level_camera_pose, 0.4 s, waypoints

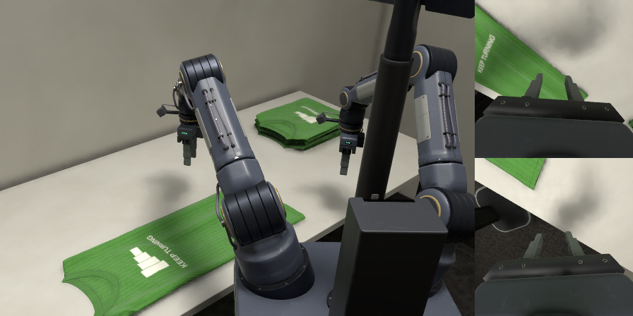R 356 792 1363, 0 100 -3, 21 3 98, 47. L -112 797 1393, -1 100 -4, 22 4 98, 45. Base. Camera 961, 2 49 87, 100 -4 0
R589698591500600497521503598047 L472699598499600496522504598045 B500500500

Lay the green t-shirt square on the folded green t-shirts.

R565698576499600499535502594054 L469701592499600497536503593051
